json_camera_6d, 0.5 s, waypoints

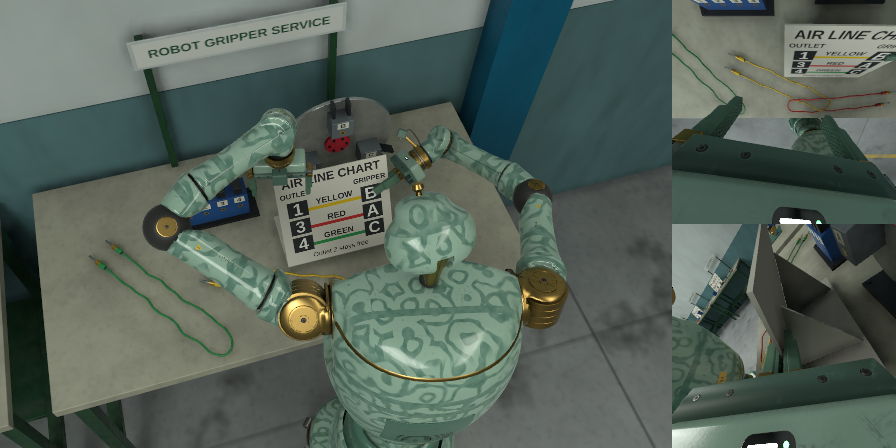R 109 -93 1796, -82 57 5, -26 -45 86, 3. L -124 -79 1550, -3 52 85, 100 -4 6, 110. Base. Camera 1647, 3 -52 -85
{"right": {"position": [0.109, -0.093, 1.796], "rotation": [-0.512, -0.688, -0.514, -0.261, -0.445, 0.856], "gripper": 0.003}, "left": {"position": [-0.124, -0.079, 1.550], "rotation": [-0.069, -0.850, 0.522, 0.997, -0.044, 0.059], "gripper": 0.110}, "base": [0.000, 0.000, 0.000]}

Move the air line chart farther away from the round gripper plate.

{"right": {"position": [0.229, -0.097, 1.796], "rotation": [-0.486, -0.720, -0.494, -0.215, -0.450, 0.867], "gripper": 0.000}, "left": {"position": [-0.141, -0.060, 1.581], "rotation": [-0.233, -0.853, 0.466, 0.971, -0.183, 0.151], "gripper": 0.061}, "base": [0.000, 0.000, 0.000]}
